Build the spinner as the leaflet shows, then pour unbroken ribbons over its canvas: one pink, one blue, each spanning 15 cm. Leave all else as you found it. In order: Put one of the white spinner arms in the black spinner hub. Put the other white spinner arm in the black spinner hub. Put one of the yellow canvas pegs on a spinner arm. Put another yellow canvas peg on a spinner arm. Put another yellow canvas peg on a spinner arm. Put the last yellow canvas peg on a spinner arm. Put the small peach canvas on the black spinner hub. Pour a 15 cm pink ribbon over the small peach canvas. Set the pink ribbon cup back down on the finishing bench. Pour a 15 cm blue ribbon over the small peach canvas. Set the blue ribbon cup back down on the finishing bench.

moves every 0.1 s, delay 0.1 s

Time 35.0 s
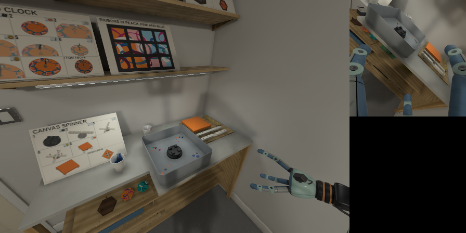C528 R589607329434531569568487572142t500418647i571541647m429541647e575523269

hold
B501499500
B503496502
B506491504
B509487505
B512483506
B515479508
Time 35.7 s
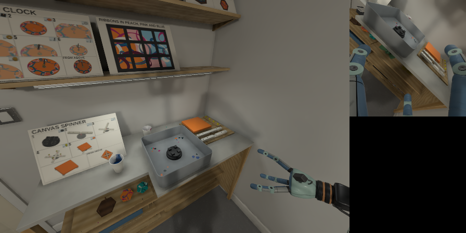C528 R589607329434531569568487572142t500418647i571541647m429541647e576523270

B518475510
B519472511
B521469511
B523468512
B525466513
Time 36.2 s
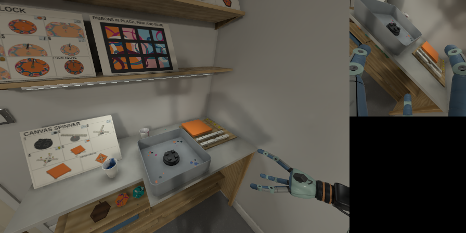C528 R589607329434531569568487572142t500418647i571541647m429541647e575523269

B526465514
B526463514
B526463515
B527463515
B526463514
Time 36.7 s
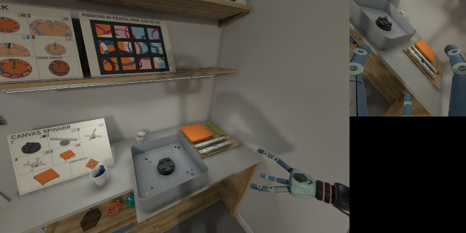C528 R589607329434531569568487572142t500418647i571541647m429541647e575523269

B525464513
B524467513
B523469512
B520472511
B518474510
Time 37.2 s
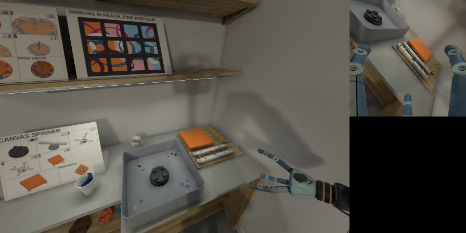C528 R589607329434531569568487572142t500418647i571541647m429541647e576523270

B516477509
B513481507
B510485506
B508489504
B505493503
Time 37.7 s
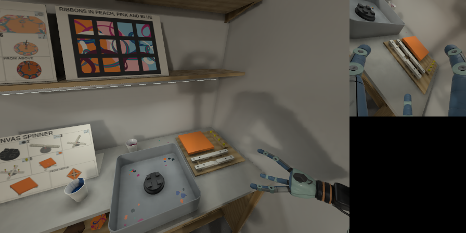C528 R589607329434531569568487572142t500418647i571541647m429541647e575523269

hold
hold
Rt500501500i499500500m501500500
R499501504499498497500t500512500i490494500m510494500
R499503509499496493500
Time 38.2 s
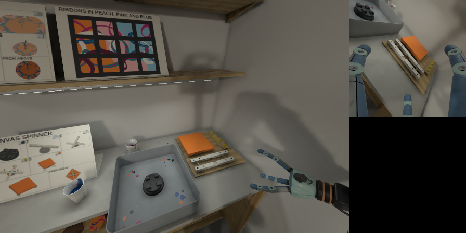C528 R589607329434531568568487572142t500419647i570540647m430540647e575523269

R498504513499495489500t500510499i491495499m509495499
R497505515498493486500t500507499i491495499m509495499
R496505517497492485500t500506500i490495500m510495500
R497505518498492484500t500505500i490494500m510494500
R496506518498492484500t500506500i489494500m511494500
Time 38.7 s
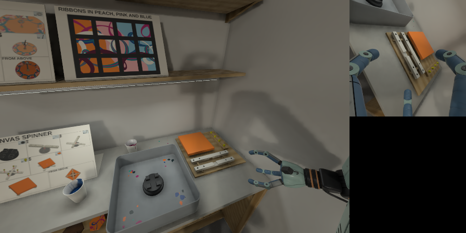C528 R587610337435549559554475580109t500435647i553531647m447531647e569522270

R496506517497492484500t500507500i490494500m510494500
R496506518497492484500t500508500i490494500m510494500
R496506518498492484500t500509500i490494500m510494500
R496506518498492484500t500509500i490494500m510494500
R496505518498492484500t500509500i490494500m510494500
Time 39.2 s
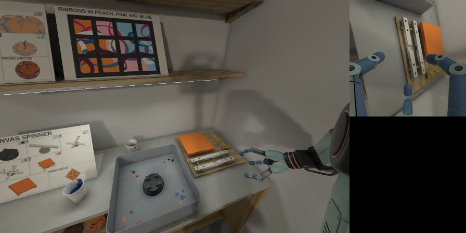C528 R585614346445569546531466589078t500447646i538522647m462522647e564522272

R496505518498492484500t500511500i495497500m509495500
R496506517498493484500t500512500i496497500m504497500
R496506517498493484500t500512500i496498500m503498500
R495506518497492484500t500503500i495497499m505497499
R495507519497492484500t500513497i480489493m519489493
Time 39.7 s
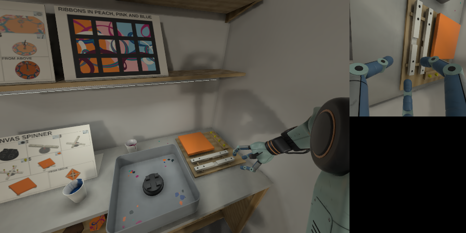C528 R584617355460584537509464593054t500463647i530517647m471516647e560522274

R495508519497492485500t500505499i495497498m505497498
R495510521495491485500t500515496i486492495m513493495
R495512522493492485500t500497502i510506504m490506504
R494515524492492486500
R494517524491492488500
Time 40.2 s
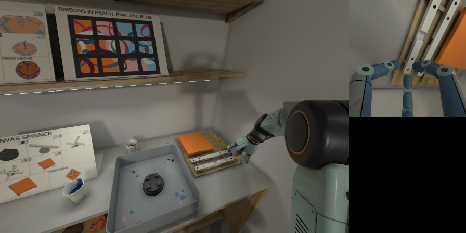C528 R581623365481595523484474595026t500475644i517510643m484510643e558525281

R494519523489493489500m495503501
R495519521489495491500
R496515517491496493500
R497512513493497495500
hold
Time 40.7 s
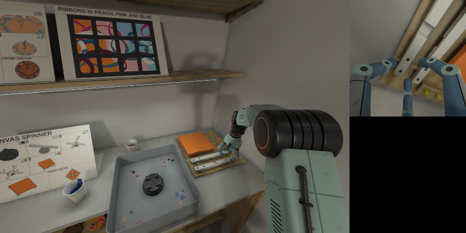C528 R579632376498600503470497595048t500468647i528516647m473516647e558537297

R499502502
hold
hold
R500507499
R499514498
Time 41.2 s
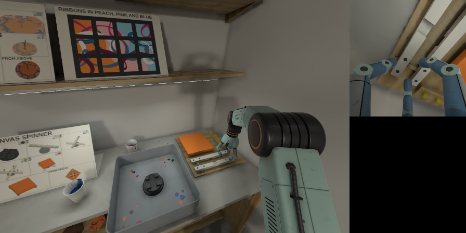C528 R578634378500600500469500595048t500468647i528516647m472516647e558539300

R498517497500501500500
R498517498
R499515499
R500512500
R500506500
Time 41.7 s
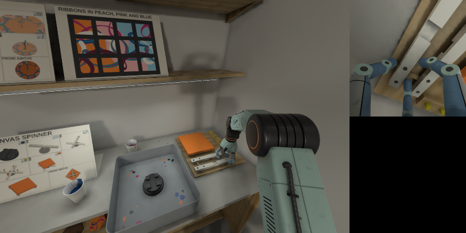C528 R578643377500600500470500595048t500468647i528516647m472516647e558542302

hold
hold
Rt500504502
hold
Rt500504502
Rt500504501
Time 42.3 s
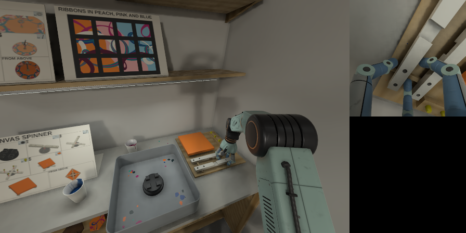C528 R578644377500600500470500595046t500471649i528516647m472516647e558542302

Rt500504501
Rt500505501
Rt500506500
Rt500508499
Rt500509498
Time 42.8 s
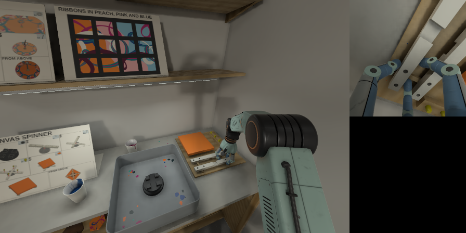C528 R578644377500600500470500595042t500478650i528516647m472516647e558542302

Rt500510497
Rt500511496
Rt500512496
Rt500512495
R500501500t500512495
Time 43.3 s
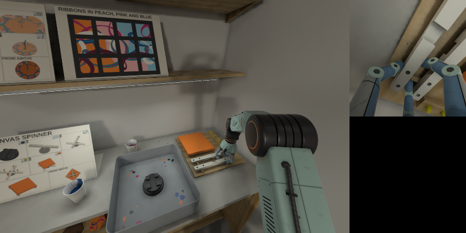C528 R578644377500600500470500595040t500484649i528519647m473519647e558542302

Rt500513494
R500502501
hold
hold
R500491500
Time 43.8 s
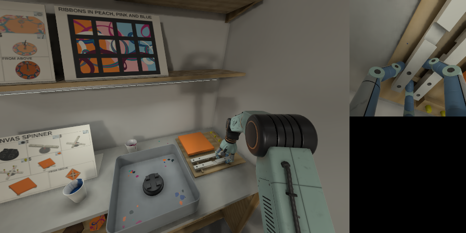C528 R578644378500600501470499595040t500485648i528521647m473520647e558542303

R500479500
R498468499
R494462498502500501500
R486457495506500502500
R478456491509500504500
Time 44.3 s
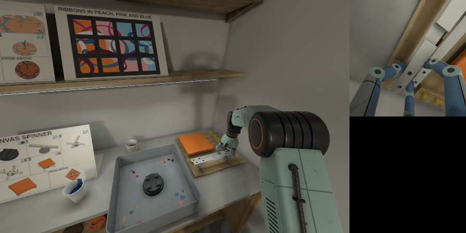C528 R577631377500600502469498595040t500486648i528522648m472521647e557537297

R469460488511500505500
R463466486512500505500
R458477484512500505500
R454487482512500505500
R452493481510500505500
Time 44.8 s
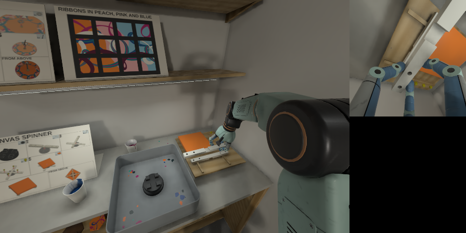C528 R559612371492597523471476592040t500486648i528522648m472522647e549523276

R450496481509499504500
R451498482506499503500
R451499482503500503500
R451500483499500502500
R449501483496499501500
